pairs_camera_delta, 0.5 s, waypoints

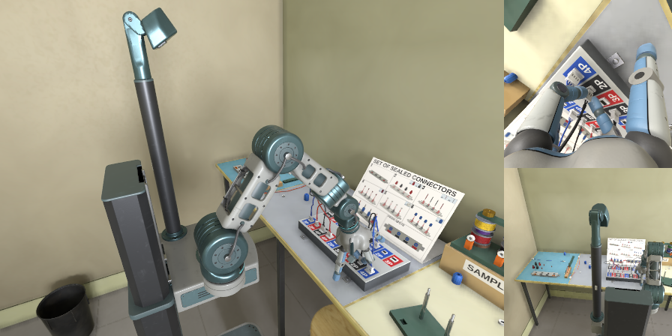R 364 299 917, 41 75 52, -43 -34 84, 8, tips 0 -13 157, 109 0 150, 0 13 157, -98 0 155. Base. Camera 731, -5 -91 -40

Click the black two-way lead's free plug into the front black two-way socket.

position x=+1 y=+13 z=+6 rotation rx=+0.1 ry=-0.2 rz=+0.4 grip=-8 thumb thumb_x=+0 thumb_y=+22 thumb_z=-14 index index_x=+2 index_y=+0 index_z=-1 middle middle_x=+0 middle_y=-33 middle_z=-24 ring ring_x=+0 ring_y=+0 ring_z=+0
